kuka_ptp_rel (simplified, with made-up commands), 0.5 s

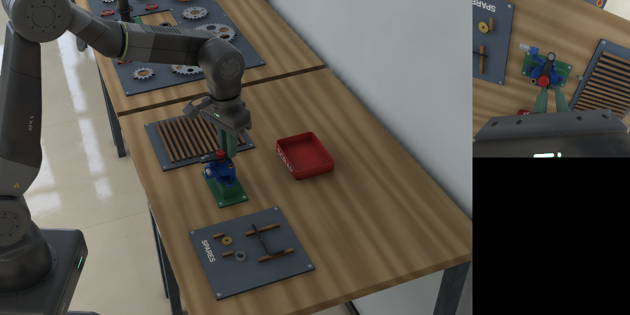R joints -33 32 80 0 68 -14, 514 218 82, 0 -1 -100, -74 67 -1, 15. Torso joints 369. Base. Camera 662 -853 941, -9 77 -63, 100 8 -5

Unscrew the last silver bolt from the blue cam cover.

PTP_REL {A1 -0.05, A2 -0.19, A3 0.29, A4 -0.17, A5 -0.41, A6 2.24}
GRIP(0.0)
